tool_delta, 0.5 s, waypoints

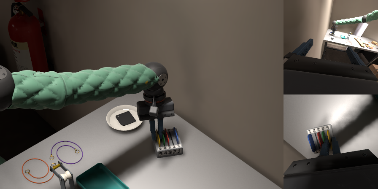R 23 1089 1073, 4 97 -25, -98 0 -18, 11. L -532 843 1787, 69 7 -72, -72 1 -69, 110. Camera 1962, -2 65 76, 100 2 0

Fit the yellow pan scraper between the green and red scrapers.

R502501483500500500497 L500500500500500500500
